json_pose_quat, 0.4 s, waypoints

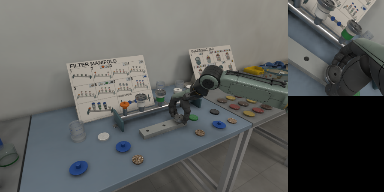R 548 -8 43, 0 0 -100, 90 -44 0, 52, tips 20 19 149, 31 90 150, 8 91 150, -13 49 79. Camera 293 628 473, 53 -73 -43, -81 -58 0
{"arm": {"position": [0.548, -0.008, 0.043], "rotation": [0.001, -0.848, -0.530, 0.000], "gripper": 0.052, "thumb": [0.020, 0.019, 0.149], "index": [0.031, 0.090, 0.150], "middle": [0.008, 0.091, 0.150], "ring": [-0.013, 0.049, 0.079]}}

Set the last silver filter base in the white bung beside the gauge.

{"arm": {"position": [0.548, -0.008, 0.048], "gripper": 0.034, "thumb": [0.022, 0.048, 0.142], "index": [0.029, 0.075, 0.147], "middle": [0.007, 0.076, 0.146], "ring": [-0.013, 0.049, 0.074]}}
